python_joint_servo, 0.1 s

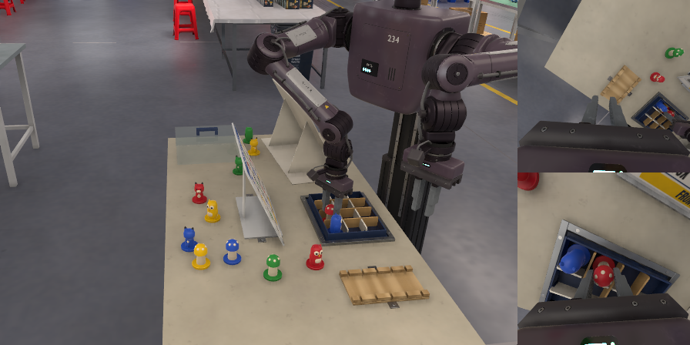R joints 85 2 -129 108 -54 -16 13, 272 -4 53, 0 0 -100, -1 -100 0, 35. L joints 136 67 -136 106 -83 15 -54, 437 383 312, 0 -1 -100, 5 -100 1, 20. Torso joints 842. Base. Camera 1274 845 840, -57 -68 -46, -78 63 3
right.servo_j([1.479, 0.031, -2.248, 1.883, -0.939, -0.283, 0.230])
right.gripper.move(0.035)
left.servo_j([2.373, 1.174, -2.380, 1.855, -1.442, 0.260, -0.943])
left.gripper.move(0.020)
torso.move(0.842)
base.move(0.000, 0.000, 0.000)

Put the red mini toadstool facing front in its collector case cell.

right.servo_j([1.478, 0.032, -2.249, 1.883, -0.939, -0.283, 0.229])
right.gripper.move(0.047)
left.servo_j([2.374, 1.174, -2.379, 1.856, -1.444, 0.260, -0.942])
